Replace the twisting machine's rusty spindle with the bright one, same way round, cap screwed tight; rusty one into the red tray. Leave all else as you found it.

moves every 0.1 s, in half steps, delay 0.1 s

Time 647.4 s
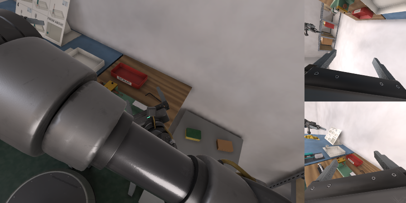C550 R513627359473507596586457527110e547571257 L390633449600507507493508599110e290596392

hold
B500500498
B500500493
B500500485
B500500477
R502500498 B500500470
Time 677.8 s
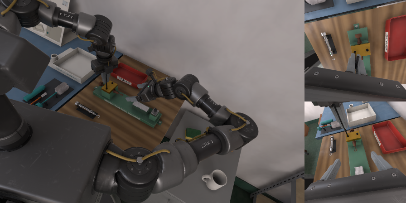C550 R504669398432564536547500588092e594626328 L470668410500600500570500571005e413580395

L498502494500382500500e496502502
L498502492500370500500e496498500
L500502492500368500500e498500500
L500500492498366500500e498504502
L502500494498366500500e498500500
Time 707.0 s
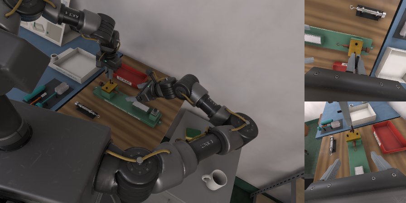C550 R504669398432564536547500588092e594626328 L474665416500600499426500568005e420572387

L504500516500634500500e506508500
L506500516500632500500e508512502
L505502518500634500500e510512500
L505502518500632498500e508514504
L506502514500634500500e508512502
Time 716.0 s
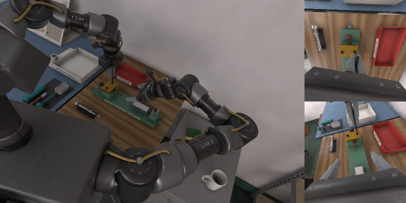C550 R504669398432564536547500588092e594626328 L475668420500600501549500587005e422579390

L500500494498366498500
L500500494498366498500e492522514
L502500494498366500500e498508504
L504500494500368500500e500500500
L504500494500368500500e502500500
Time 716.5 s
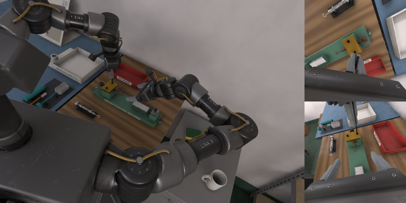C550 R504669398432564536547500588092e594626328 L475668419500600499446501584005e421583393

L506500496500366500500e502502500
L506500498500366500500e502504500
L506500500500366500500e504500498
L506500500500366500500e504502498
L506500502500368500500e504502498
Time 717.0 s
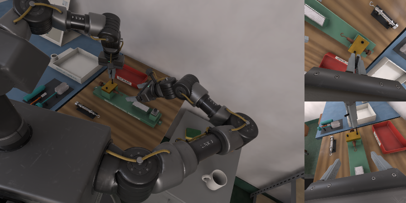C550 R504669398432564536547500588092e594626328 L477668418500600500400500490005e422583392

L506500504500368500500e506504498
L504500504500368500500e506502498
L504500506500368500500e504502498
L502500506500368500500e504500498
L500500506498366500500e504500498
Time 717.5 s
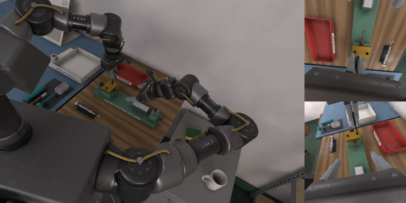C550 R504669398432564536547500588092e594626328 L478667419501600500462500408005e423584392

L500500506500366500500e502500498
L498500506500366500500e502504500
L496500506500368500500e502500500
L496500506498370500500
L496500504498388500500e498506504
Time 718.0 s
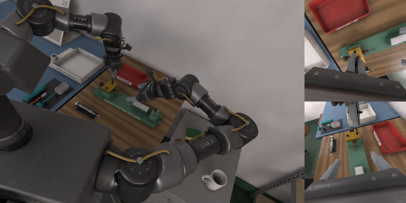C550 R504669398432564536547500588092e594626328 L478667421501600501564500423005e423585392

L496500502500418500500
L498494500500462500500e496492498
L500490500500504500500
L502488498500548500500
L502494496502582500500
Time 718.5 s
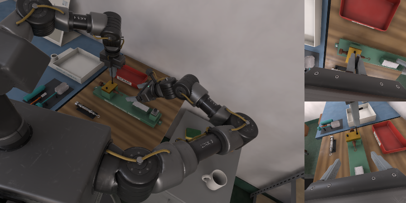C550 R504670398432564536547500588092e594626328 L478666421501600500589500454005e423584392

L504498494500610500500
L504500496500624500500
L502500494500630500500
L500498494502634500500
L498498492500632500500
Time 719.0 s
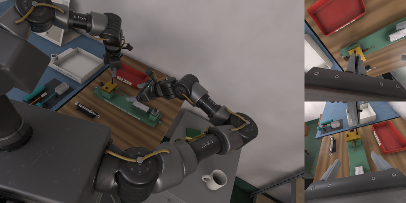C550 R504669398432564536547500588092e594626328 L478666420501600500517500401005e424578389

L498498494500632500500e500482490
L498500494500632500500e496494498
L496500496500632498500e492496502
L494500496500634500500e494494500
L492500496502632500500e494494500
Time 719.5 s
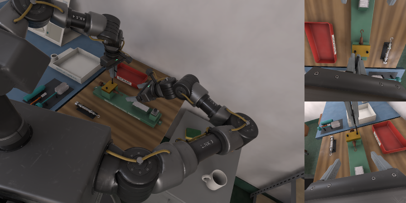C550 R504669398432564536547500588092e594626328 L478666419501600499421500439005e424576388

L494498496502630500500e496498502
L494500498500632500500e494500502
L494500502500632500500e496500502
L494502504500632500500e498498500
L494498504500630500500e498496500
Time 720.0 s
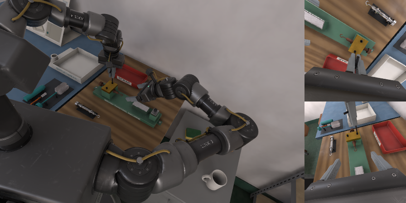C550 R504669398432564536547500588092e594626328 L476666418500600500409500541005e423575388

L496498504500632500500e498498500
L496500504500632500500e498500500
L498500506500632500500e498502500
L498500508502632500500e500502502
L500498508502630500500e500502500
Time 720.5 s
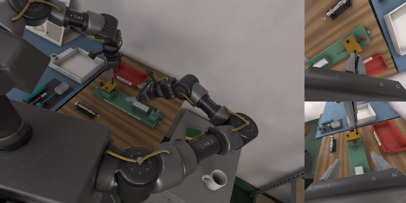C550 R504669398432564536547500588092e594626328 L475666420500600500493500600005e423575388

L502500506500630500500e502504500
L504500504500628500500e502508502
L504500504500612500500
L502500502500586500500
L500498502500550500500
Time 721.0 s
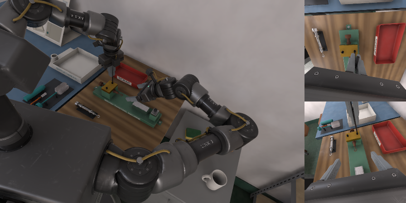C550 R504669398432564536547500588092e594626328 L476666421500600501579500561005e423575388

L500500498500522500500
L500500500
hold
hold
L500500500
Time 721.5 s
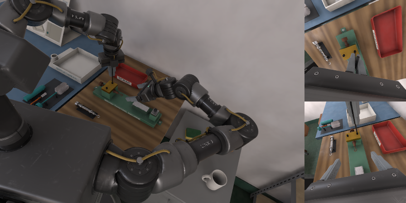C550 R504669398432564536547500588092e594626328 L476666421500600500588500548005e424575387

L500502502500498500500
L500506502500486500500
L498508500500470500500
L496506498500448500500
L496506496500428500500
L496506496498402500500
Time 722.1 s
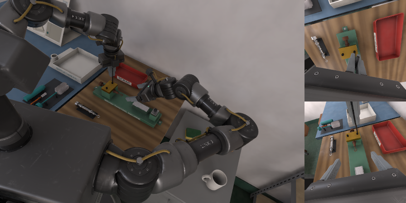C550 R504669398432564536547500588092e594626328 L476667421500600501574499567005e423577389

L496506494498382500500
L498506494498370500500
L498506492498364500500
L500506492498364500500e496522512
L502506492498364500500e498512506
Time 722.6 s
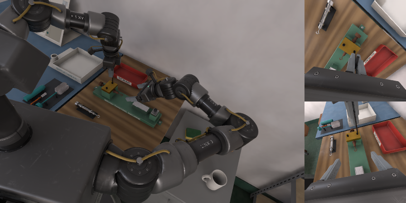C550 R504669398432564536547500588092e594626328 L475667420500600500486500599005e421583392

L504506494498366500500e502502500
L506506494500366500500e504504500
L506506496500366500500e506504500
L508506496500364500500e504506500
L506504500500366500500e504502498
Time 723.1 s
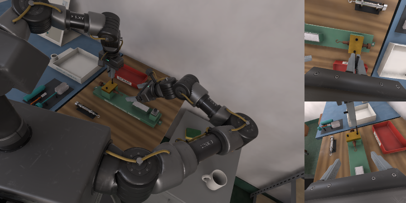C550 R504669398432564536547500588092e594626328 L476667418500600500406500534005e422583392

L506504502500364500500e504504500
L506504504500364500500e504506500
L506504504500366500500e506506500
L506504506500366500500e506506498
L504504506500364500500e506502498
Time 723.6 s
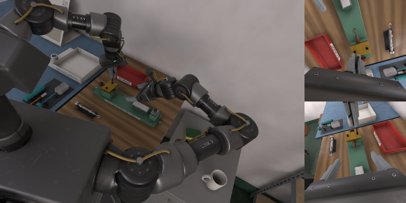C550 R504669398432564536547500588092e594626328 L478667419500600500426500433005e423584392

L502504508500364500500e504504500
L502504508500366500500e502504500
L500504508500366500500e502502500
L498504508500364500500e500504502
L496504506500366500500e498506504
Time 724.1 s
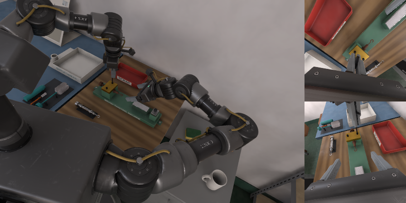C550 R504669398432564536547500588092e594626328 L478667420500600500525500403005e424584391

L496504506500368500500e498504502
L496504504500388500500
L496502504500416500500
L498498502500460500500
L500492500500502500500
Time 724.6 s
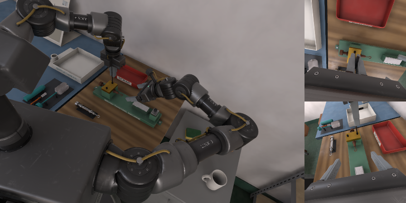C550 R504669398432564536547500588092e594626328 L478667421500600501591500457005e424585392

L502492500500548500500
L502494496500582500500e502474488
L504498496500610500500
L504498494500622498500
L502500494500628498500
